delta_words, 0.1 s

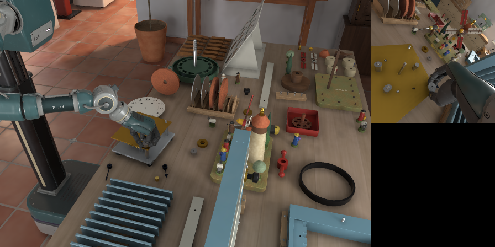R -149 727 821, 0 100 0, 99 0 11, 14, tips 8 31 123, 24 60 125, 6 62 125, -10 42 57, -22 41 52. Base. Camera 1622, -1 62 79, 100 2 0

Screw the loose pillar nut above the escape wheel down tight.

R left 1 cw 11 close 14t518533485i496483493m499483491r500501499l500500499 B500500500
